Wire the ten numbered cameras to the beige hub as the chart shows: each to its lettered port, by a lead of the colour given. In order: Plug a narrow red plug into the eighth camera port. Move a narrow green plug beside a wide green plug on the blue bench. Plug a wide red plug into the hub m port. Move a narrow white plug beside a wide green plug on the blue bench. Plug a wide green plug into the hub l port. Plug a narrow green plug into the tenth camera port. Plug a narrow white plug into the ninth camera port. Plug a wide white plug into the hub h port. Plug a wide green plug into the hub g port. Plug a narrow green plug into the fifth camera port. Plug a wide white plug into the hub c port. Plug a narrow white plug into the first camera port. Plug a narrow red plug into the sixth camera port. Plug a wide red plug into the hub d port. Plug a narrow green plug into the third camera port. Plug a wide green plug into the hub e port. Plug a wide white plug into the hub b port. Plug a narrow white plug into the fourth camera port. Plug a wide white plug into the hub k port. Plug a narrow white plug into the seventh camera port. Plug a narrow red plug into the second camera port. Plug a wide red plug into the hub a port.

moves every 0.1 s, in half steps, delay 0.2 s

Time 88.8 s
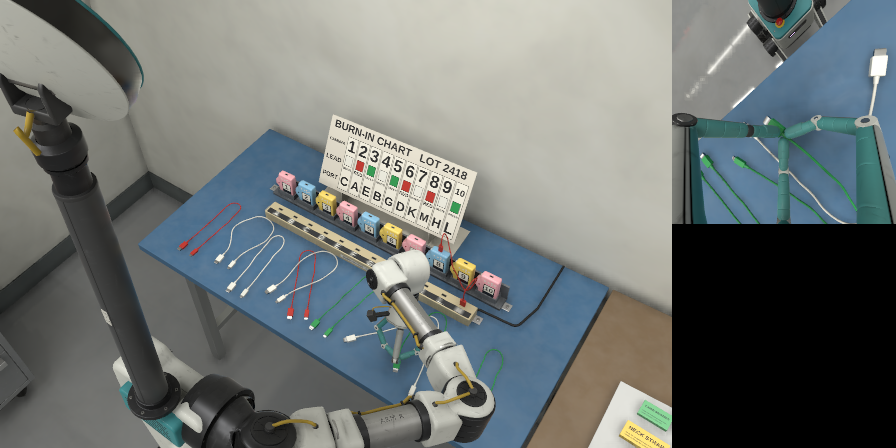C549 R522871461491594468524533591005t500490668i507504668m492504668e545794394

Rt500505500
Rt500501498i496498498m504498498
Rt500503496i493496496m507496496
R499494503502502499500t500506495i490494494m510494494
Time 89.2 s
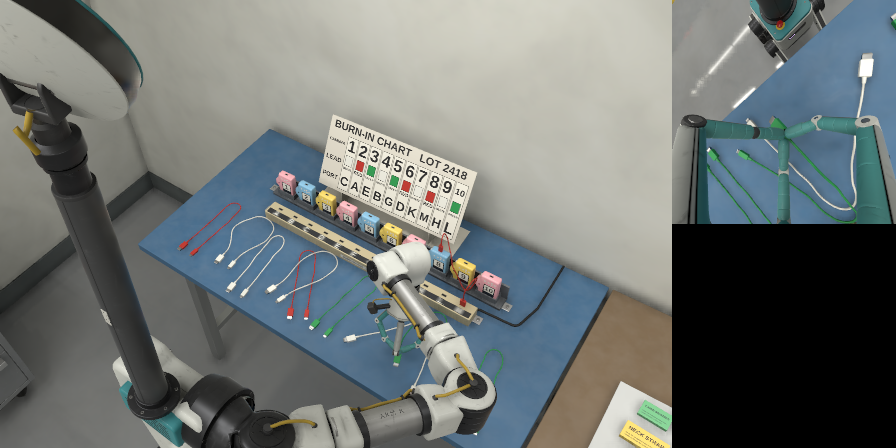C549 R522869461491594468524533591002t500495668i508504668m492504668e545792395

R507478512513504494500t500507496i489495494m511495494
R518460525526508489500
R527452536536510482500
R531454545539512480500
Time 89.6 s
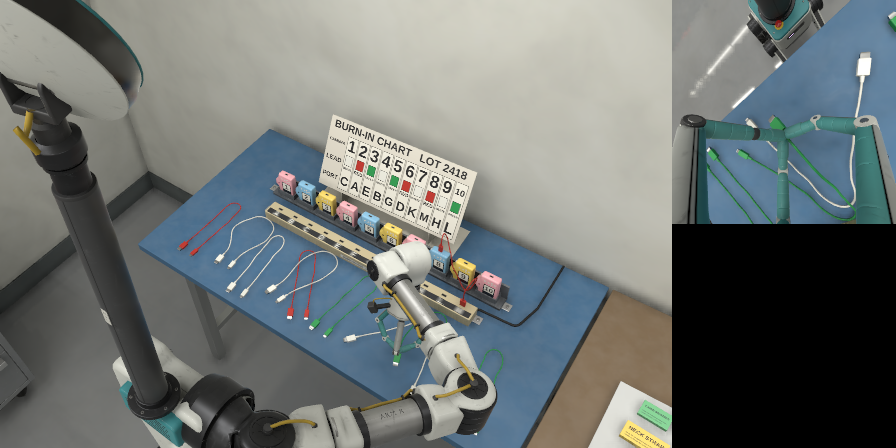C549 R524866464493596474527527593000t500497665i507503668m493503668e546790392

R533460551540510482500i489495493
R536464552538510483500
R538470551538510483500
R539474553538510483500
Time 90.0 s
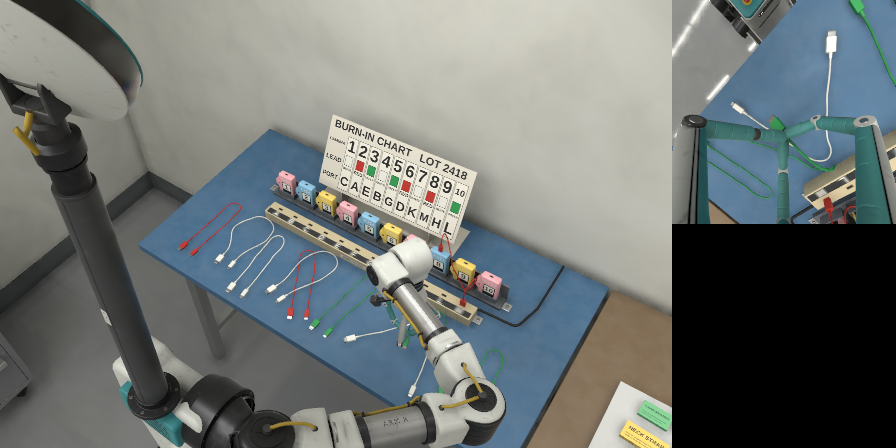C549 R530860473502600496534504594000t500497665i507503668m493503668e548788386

R539478555540512482500
R540480557540512482500e503508472
R540484557539512480500
R540488557539510480500
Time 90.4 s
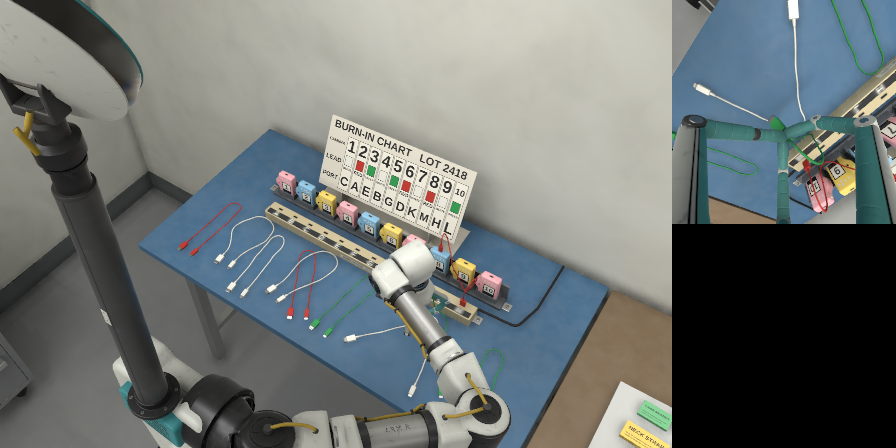C549 R539855486514597521540475588000t500497665i507503668m493503668e549790381

R538494557539510480500
R541498558540510482500
R541506558540512482500
R541514558540512482500
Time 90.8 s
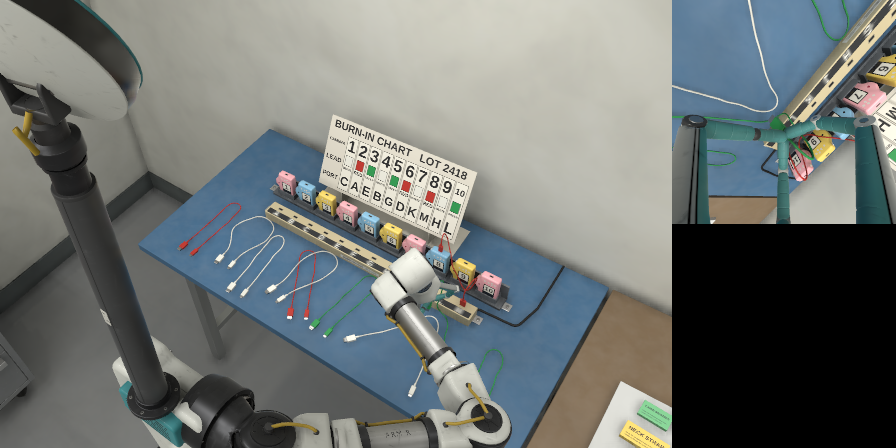C549 R548854498527587542542450576000t500497665i507503668m493503668e549794378

R538528556538510481500e486552493
R533538551534508483500e483554496
R525546537523506488500e486546502
R516546526513502494500
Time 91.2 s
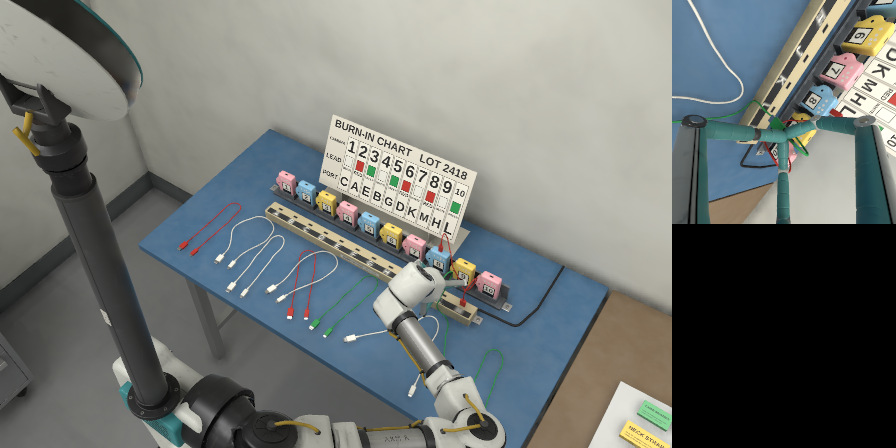C549 R555856508537574556541433562000t500497665i507503668m493503668e546803378

R508532514
hold
hold
hold
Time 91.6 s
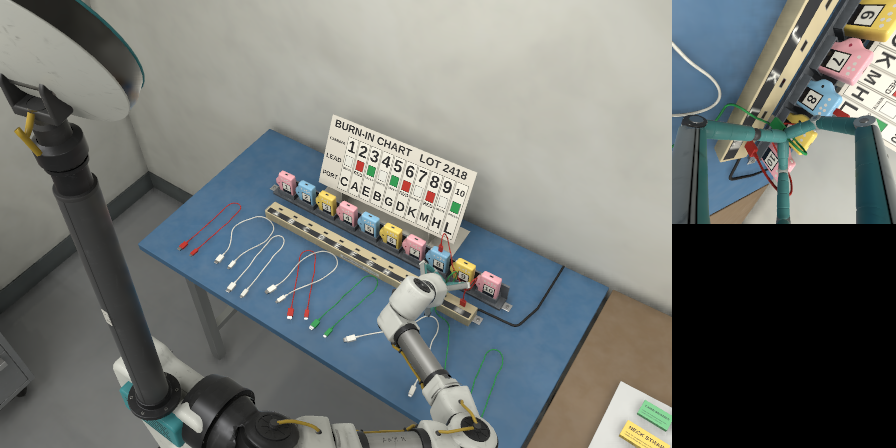C549 R559863513540568561539427556000t500498665i507503668m493503668e545807379

hold
hold
hold
hold
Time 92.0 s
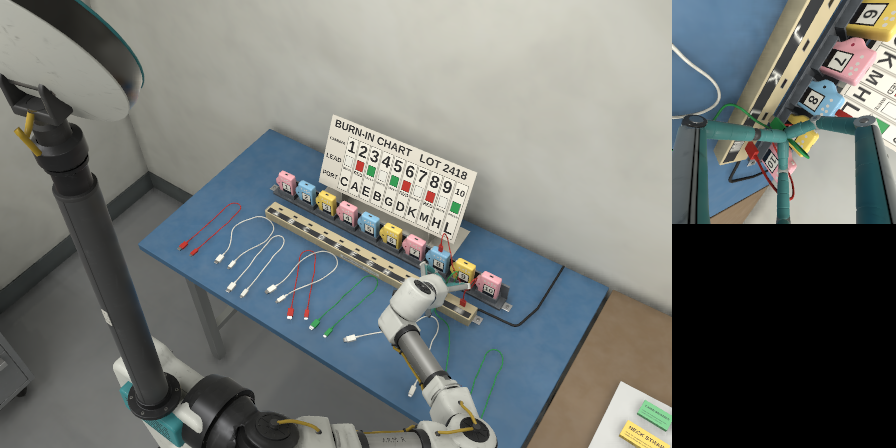C549 R559864513540568561539427556000t500498665i507503668m493503668e545807379

hold
hold
hold
hold
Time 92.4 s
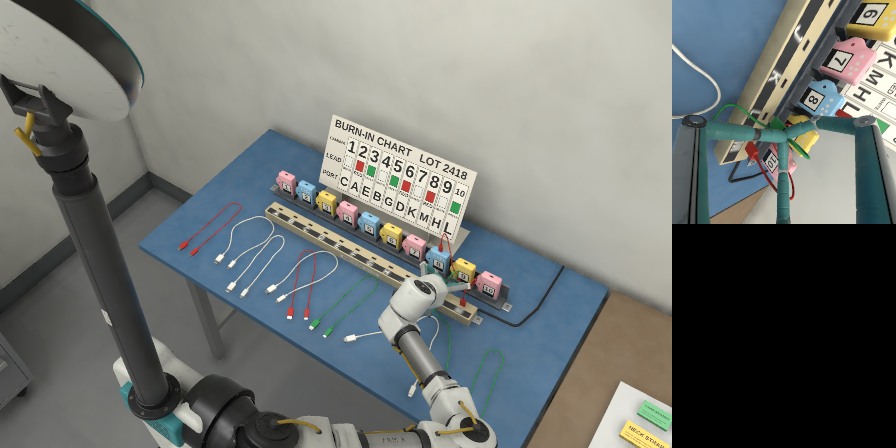C549 R559864513540568561539427556000t500498665i507503668m493503668e545807379

hold
hold
hold
hold
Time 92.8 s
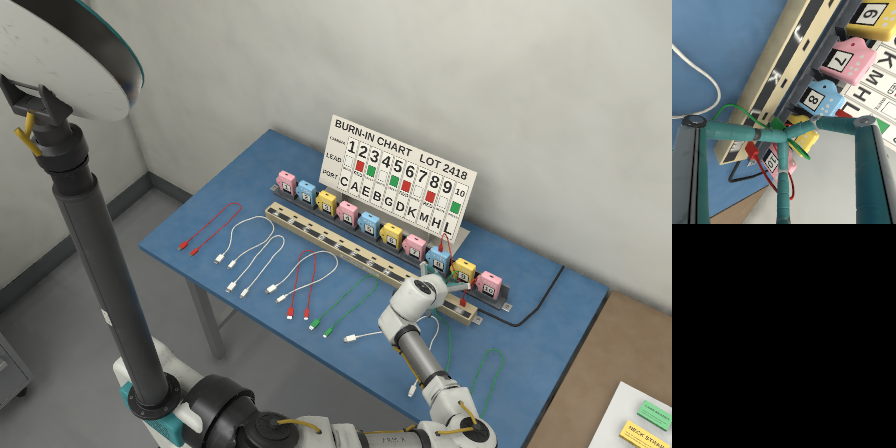C549 R559864513541568561539427556000t500498665i507503668m493503668e545807379

hold
hold
hold
hold
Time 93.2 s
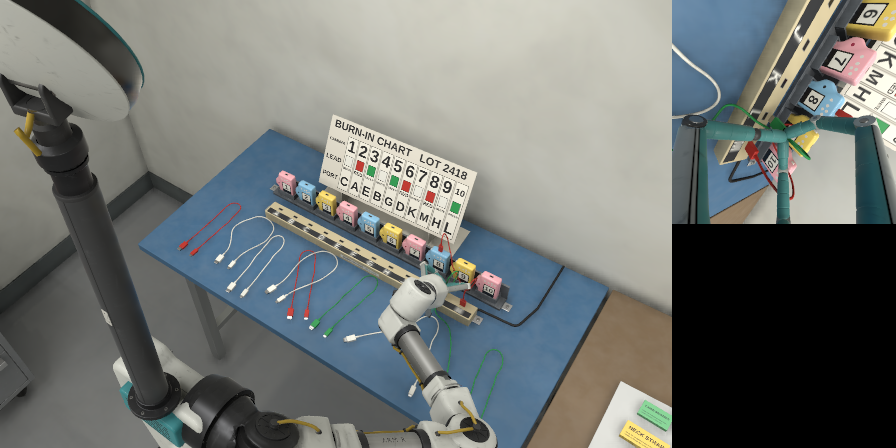C549 R559863513541568561539427556000t500498665i507503668m493503668e545807379

hold
R496498500495496498500
R496500500489494496500
R497500499487490495500
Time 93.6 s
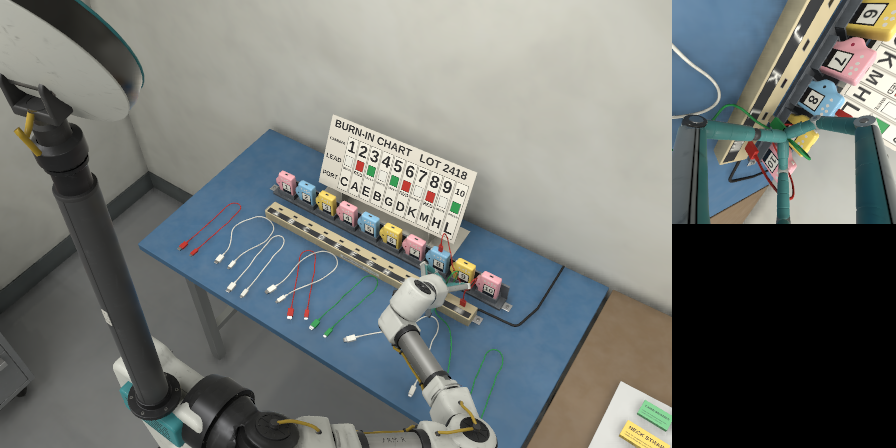C549 R559864513540568561539427556000t500498665i507503668m493503668e545807379

R497502499485490496500
R497504499
R496506500
hold
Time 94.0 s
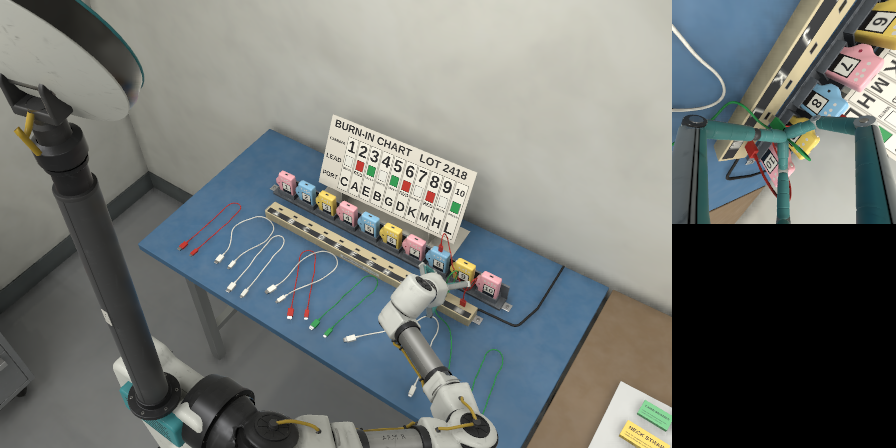C549 R559864512539572558534430563000t500498665i507503668m493503668e545805381

hold
hold
hold
hold
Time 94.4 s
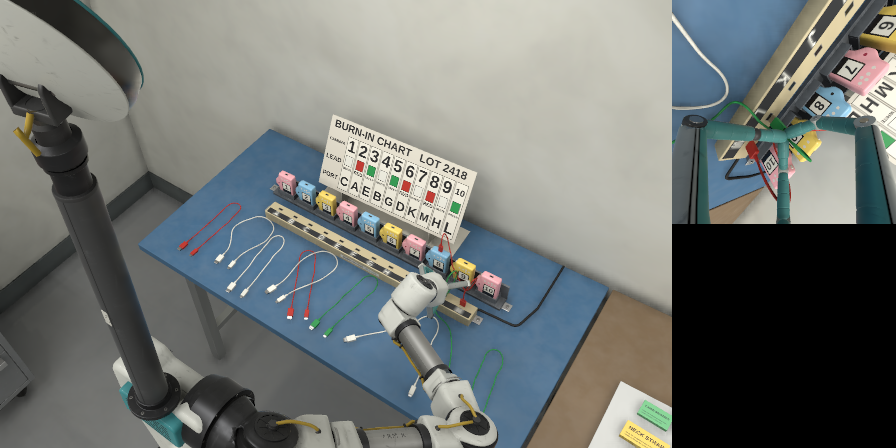C549 R559865512539572557533431564000t500498665i507503668m493503668e545805381

hold
hold
hold
hold
